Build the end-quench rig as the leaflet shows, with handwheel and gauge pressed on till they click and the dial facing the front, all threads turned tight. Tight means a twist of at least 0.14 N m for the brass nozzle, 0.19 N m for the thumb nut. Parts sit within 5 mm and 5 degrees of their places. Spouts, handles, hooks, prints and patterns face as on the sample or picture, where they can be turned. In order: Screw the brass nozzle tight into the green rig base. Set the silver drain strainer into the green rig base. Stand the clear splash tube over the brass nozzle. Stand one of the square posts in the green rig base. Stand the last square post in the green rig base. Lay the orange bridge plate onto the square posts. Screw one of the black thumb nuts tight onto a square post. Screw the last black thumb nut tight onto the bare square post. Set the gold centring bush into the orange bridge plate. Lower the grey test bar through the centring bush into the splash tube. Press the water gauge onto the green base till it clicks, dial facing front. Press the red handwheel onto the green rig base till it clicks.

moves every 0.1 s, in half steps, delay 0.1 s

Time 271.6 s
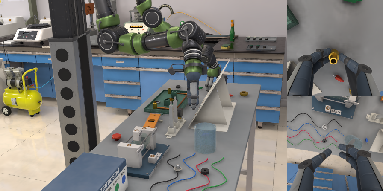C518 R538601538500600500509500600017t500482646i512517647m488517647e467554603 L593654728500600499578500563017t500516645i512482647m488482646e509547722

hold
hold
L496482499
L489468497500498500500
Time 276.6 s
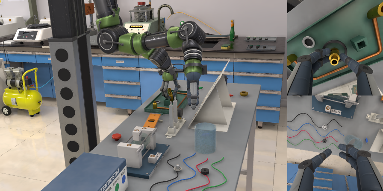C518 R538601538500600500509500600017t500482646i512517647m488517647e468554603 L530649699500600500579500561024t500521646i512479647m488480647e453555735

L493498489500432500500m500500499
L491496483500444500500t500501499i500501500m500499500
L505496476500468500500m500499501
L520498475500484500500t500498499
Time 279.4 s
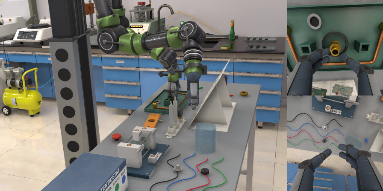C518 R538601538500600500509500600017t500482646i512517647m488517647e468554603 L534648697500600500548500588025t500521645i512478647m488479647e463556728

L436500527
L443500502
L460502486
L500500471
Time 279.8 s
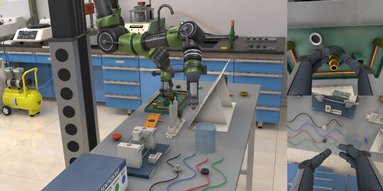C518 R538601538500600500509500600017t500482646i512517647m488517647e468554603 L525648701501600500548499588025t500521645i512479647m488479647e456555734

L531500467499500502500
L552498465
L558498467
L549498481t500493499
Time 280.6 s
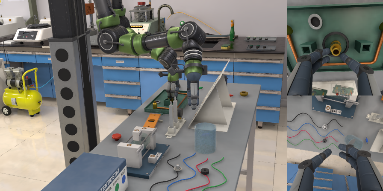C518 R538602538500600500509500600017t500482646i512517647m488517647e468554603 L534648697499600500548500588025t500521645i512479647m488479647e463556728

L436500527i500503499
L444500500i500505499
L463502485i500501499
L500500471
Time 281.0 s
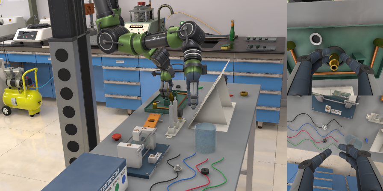C518 R538601538500600500509500600017t500482646i512517647m488517647e468554603 L525648701500600500548500588026t500522645i512479647m488479647e456555734

L531500467
L552498465
L560498468
L549498481t500493499
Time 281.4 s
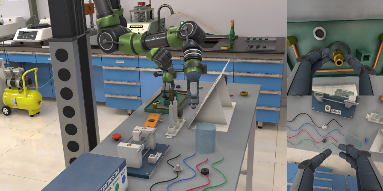C518 R538601538500600500509500600017t500482646i512517647m488517647e468554603 L529648696500600500548500588032t500528647i512479646m488479647e459556731

L529500509t500493498
L502498536t500498499
L479500550
L469500533
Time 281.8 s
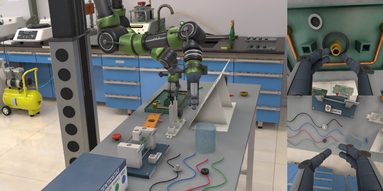C518 R538602538500600500509500600017t500482646i512517647m488517647e468554603 L534648697499600500548500588025t500521645i512479646m488479647e463556728

L472502510i500503500
L483502495i500506499
Li500504500
L497500497i500501500
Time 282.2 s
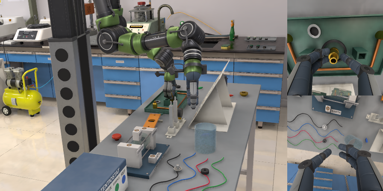C518 R538601538500600500509500600017t500482646i512517647m488517647e468554603 L530649699500600500548500588025t500521645i512479646m488479647e459556731

hold
hold
hold
L493498489
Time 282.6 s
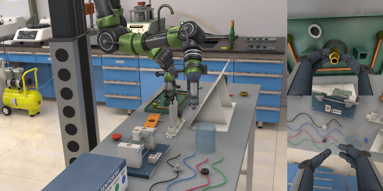C518 R538601538500600500509500600017t500482646i512517647m488517647e468554603 L530649699500600500548500588025t500521645i512480647m488479647e459556731

L490496476
L509496469
L530498469t500498500
L538498486t500494499
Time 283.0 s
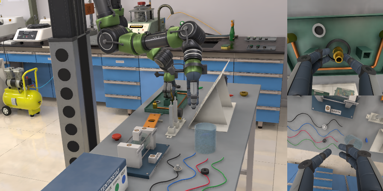C518 R538601538500600500509500600017t500482646i512517647m488517647e468554603 L530648696500600500548500587030t500527646i512480647m488479647e460556731

L527500508t500494499
L502498536t500498500
L474500551
L449498543t500501500
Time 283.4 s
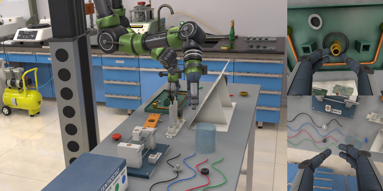C518 R538602538500600500509500600017t500482646i512517647m488517647e468554603 L534648697500600500548500588025t500521645i512479647m488479647e463556728

L436500527
L443500502i500505499
L463500485i500502499
L500500471i500501500
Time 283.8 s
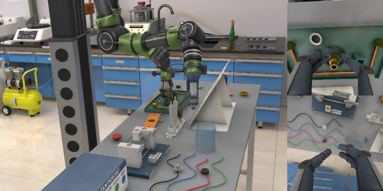C518 R538601538500600500509500600017t500482646i512517647m488517647e468554603 L525648701500600500548500588026t500522645i512479647m488479647e456555734

L531500467
L550500465
L560498466t500499500
L557496477
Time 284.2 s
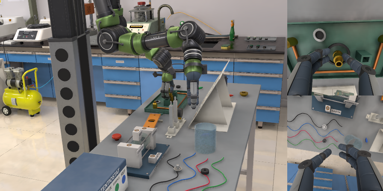C518 R538601538500600500509500600017t500482646i512517647m488517647e468554603 L528649697499600501548499588031t500527646i512480647m488479647e459556732

L539498503t500492499
L504498535t500497500
L474498551
L447498545t500501500
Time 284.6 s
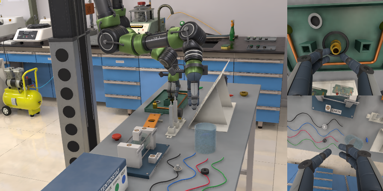C518 R538602538500600500509500600017t500482646i512517647m488517647e468554603 L534648697499600500548500588025t500521646i512479647m488479647e463556728

L431500529i500502499
L441500503i500505499
L460502486
L500500471
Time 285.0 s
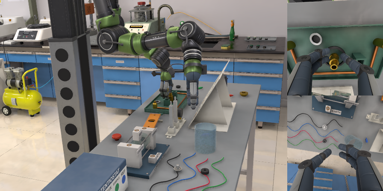C518 R538601538500600500509500600017t500482646i512517647m488517647e467554603 L525648701500600500548500588026t500522646i512479647m488479647e456555734

L528500471
L537502488
L534504506498504499500i500505500m500504500
L529502507497522497500m500505500
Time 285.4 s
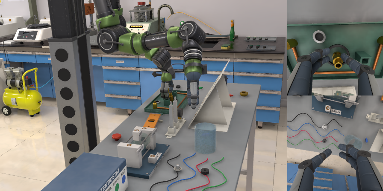C518 R538601538500600500509500600017t500482646i512517647m488517647e468554603 L527649698499600501548500588027t500524646i512480647m488479647e458556732

L515502506501538498500t500499500i500505500
L501500504501536498500i500506500m500505500
L498498501501526498500i500501500m500505500
L497498503500534500500m500505500
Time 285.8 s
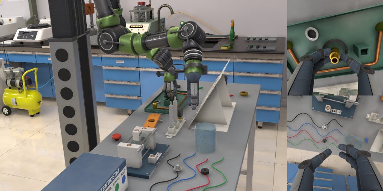C518 R538602538500600500509500600017t500482646i512517647m488517647e468554603 L530649698500600500563500578022t500523646i512483648m488485647e458556732

L499500504500554500500t500498500i500504499m500501500
L499500504500572500500t500491497i500510497m500506497
L499500502500580500500t500480492i500518493m500513494
L499500504500584500500t500472486i500526488m500521489
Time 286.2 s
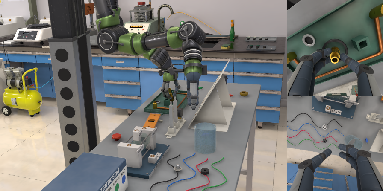C518 R538601538500600500509500600017t500482646i512517647m488517647e468554603 L530649698500600500583500555016t500519645i512483648m488488646e454555735

L499500504501580498500t500473486i500528487m500521490
L498498506499558498500i500529486
Li500530485
Li500531485m500516492
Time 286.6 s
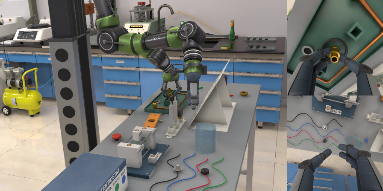C518 R538601538500600500509500600017t500482646i512517647m488517647e468554603 L530649698500600500598500518011t500516643i512482648m488493645e449554737

hold
hold
R494490500 Lt500481491i500525489m500511494
R486486492500498500500 L497496510t500493497i500509497m500504498
R466502473500494500500 Lt500501500i500499500m500499500
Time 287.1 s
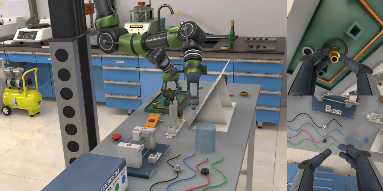C518 R538601538500600500509500600017t500482646i512517647m488517647e468554603 L530649697500600499599500516011t500516643i512482648m488493645e448554737

R450528458500488500500 L497496510t500502500i500498500m500498500
R442560449498484499500 Lt500503500i500498500m500498500
R443582452498482499500 L495494509502502501500t500504500i500497499m500497499
R455598463498482499500 L495478509t500511501i500491499m500484500
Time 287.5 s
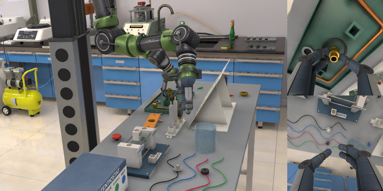C518 R531605531500600500504500600018t500482646i512517647m488517647e464554603 L530649698500600499599500515017t500518643i512478648m488489646e448554737

R466608473498482499500 L495458511502500501500t500509502i500492499m500480500
R478612483498482499500 L499434516500490500500i500495500m500480500
R484612489498482499500 L505422533500480500500i500499499m500491500
R492600493498484499500 L512428564500468500500m500500501
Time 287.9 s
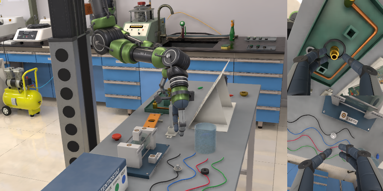C518 R525623526500600500493500600018t500482646i512517647m488517647e462555602 L530643699500600500599500516039t500527645i512471647m488472646e445553738

R495584496498488499500 L518444599500462500500i500502499
R498562501 L520466623500456500500i500501500m500504500
R497542503 L519478631500452500500t500497500i500503500m500501500
R498522501 L517486632502452501500t500501500i500501500m500502500
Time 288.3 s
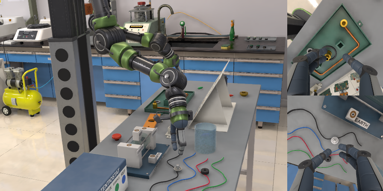C518 R524639525500600500485500599018t500482646i512517647m488517647e464554600 L533633713500600499593500536039t500528645i512472646m488471647e439551735

R499508502 L515488630502450501500t500501500m500501500
L512490627502452501500
L509490624502450501500
L505490623502452499500
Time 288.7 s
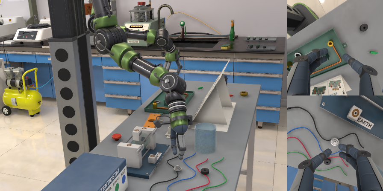C518 R524642525500600499485501599018t500482646i512517647m488517647e465554599 L536630735500600499579501561038t500528645i512473646m488473647e439552724

L500490619502450499500
L496488618502452501500
L490490616502450501500
L486490617502452501500
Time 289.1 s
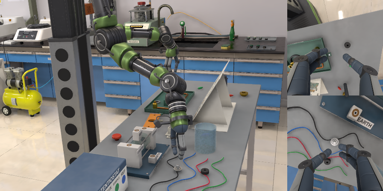C518 R524642525500600499485501599018t500482646i512517647m488517647e464554599 L537629755500600499559500581038t500528645i512473646m488473647e445554718

L480490615502450501500
L475490612502452501500
L469490610502450501500
L462490608502452501500
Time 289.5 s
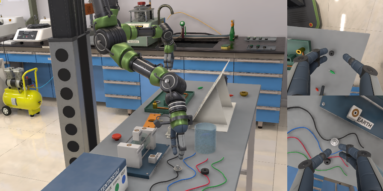C518 R524642525500600499485501599018t500482646i512517647m488517647e464554599 L534627774500600499534501594038t500529645i512473646m488473647e454555716

L457488608502450501500
L451488607502452501500
L448488604502452501500
L442488602501452502500
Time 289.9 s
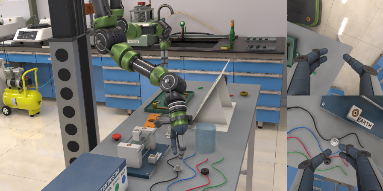C518 R524641525500600499485501599018t500482646i512517647m488517647e464554599 L528625792501600500505500600038t500529645i512473646m488473647e462556719

L437488600499450502500
L430490600500452500500
L425490599500452500500
L420488599502452501500
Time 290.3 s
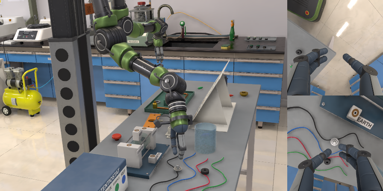C518 R524641525500600499485501599018t500482646i512517647m488517647e464554599 L518623809500600499477501597038t500529645i512473646m488473647e469557725

L416486600501452502500
L411486601501452502500
L410488598501454502500
L414490591502458501500
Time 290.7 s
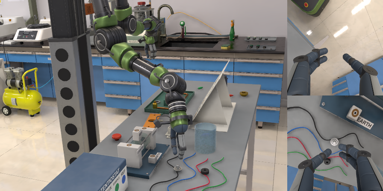C518 R524641525500600499485501599018t500482646i512517647m488517647e464554599 L504621826500600500451501587038t500529645i512473646m488473647e473556735

L424494580500464500500
L441502558500474500500
L459506538500482500500
L478506518
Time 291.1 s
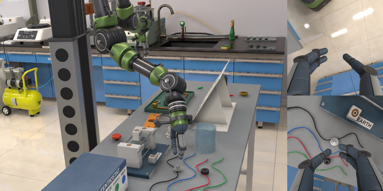C518 R524641525500600499485501599018t500482646i512517647m488517647e464554599 L491621841501600499433501574038t500529645i512473646m488473647e475554747

hold
hold
hold
hold
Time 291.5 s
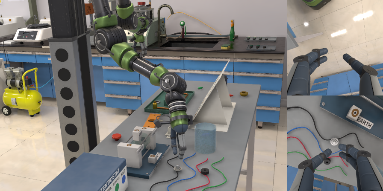C518 R524641525500600499485501599018t500482646i512517647m488517647e465554599 L489622843500600500430501571038t500529645i512473646m488473647e475553749

hold
R496512499
R495528496502500499500
R495544496
R495550496
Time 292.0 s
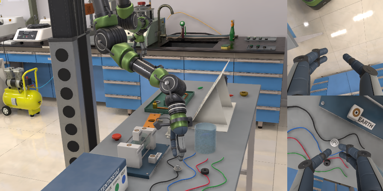C518 R524644525500600500485500599018t500482646i512517647m488517647e465554599 L489622843500600500430500571038t500529645i512473646m488473647e475553749

R497546497
R498536499t500505500i500495500m500495500
R498524499
R498512499t500505500i500494500m500494500
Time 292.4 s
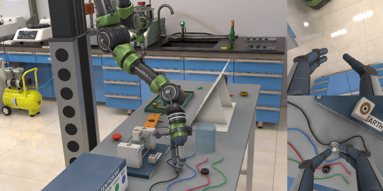C518 R523652525500600500485500599014t500484646i512515647m488515647e468552595 L489621843500600500430500571038t500529645i512473646m488473647e475553749

Rt500505500i500494500m500494500
Rt500501500i500494500m500494500
Ri500499500m500494500
Rt500503499i500497499m500499499
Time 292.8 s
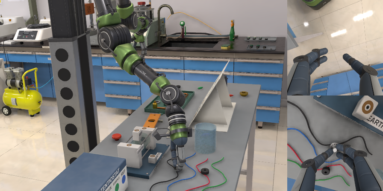C518 R524652524500600500485500599005t500487646i512510647m488508647e469552594 L489622843500600500430500571038t500529645i512473646m488473647e475553749

Rt500506498i500496498m500498498
hold
R498492501i500495498
R498474501m500499500
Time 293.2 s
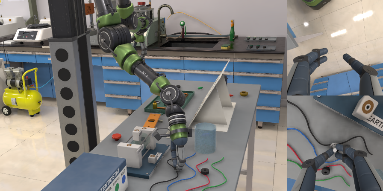C518 R524653524500600500485500599002t500489645i512510647m488506645e469552594 L489622843500600500430500571038t500529645i512473646m488473647e475553749

R497444503
R495412511500498500500
R490392528500496500500
R483386551
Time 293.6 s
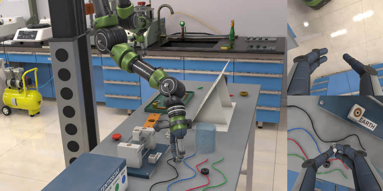C518 R523643525500600500485500599002t500489645i512510647m488505645e465553598 L489621843500600500430500571038t500529645i512473646m488473647e475553749

R477398577500494500500
R470416600
R468440616502494501500
R465460625502494501500
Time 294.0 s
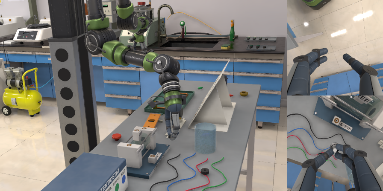C518 R520626539500600500482501598001t500489645i512510647m488505645e454556611 L489622843500600500430500571038t500529645i512473646m488473647e475553749

R465478630502494501500
R464490633502494501500
R464498633
R466500634502494499500
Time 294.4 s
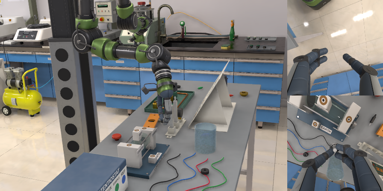C518 R514622561500600500479500598001t500489645i512510647m488505645e439556621 L489622843500600500430500571038t500529645i512473646m488473647e476553749

R471502633
R473502634502494501500
R476502635502494501500
R481502634502494501500
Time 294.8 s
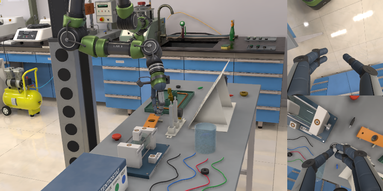C518 R509622584500600500476500597001t500489645i512510647m488505645e424553623 L488622843500600500430500571038t500529645i512473646m488473647e476553749

R483502635502494499500
R485504635502494501500
R488504636502494501500
R492504638502494501500
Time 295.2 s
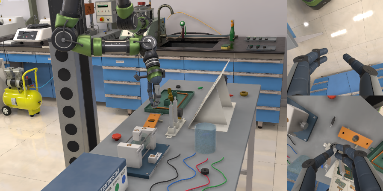C518 R507622607500600500472500596001t500489645i512510647m488505645e417551612 L488622843500600500430501571038t500529645i512473646m488473647e476553749

R496502639502494501500
R498502639502494501500
R500502640502494501500
R504502639502494501500
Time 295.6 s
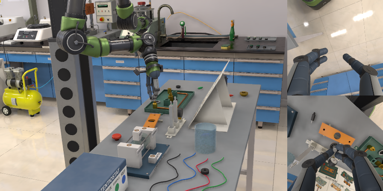C518 R506623630501600499469501595001t500489645i512510647m488505645e426553603 L488622843500600500430500571038t500529645i512473646m488473647e476553749

R506500640504494501500
R508500640504494501500
R511502639
R513504639502494501500
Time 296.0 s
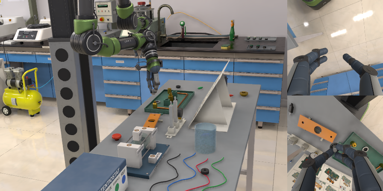C518 R507623654501600500465500594001t500489645i512510647m488505645e440556607 L489622843500600500430500571038t500529645i512473646m488473647e476553749

R514510636
R514518636502494501500
R514534627
R515552619502496501500
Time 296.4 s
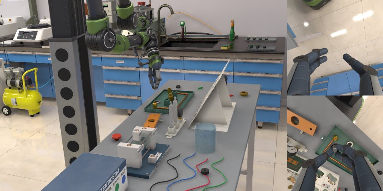C518 R510625677500600500463500593001t500489645i512510647m488505645e453556622 L489622843500600500430500571038t500529645i512473646m488473647e475553749

R511568597502496501500
R507578567502496501500
R502574536
R500560513
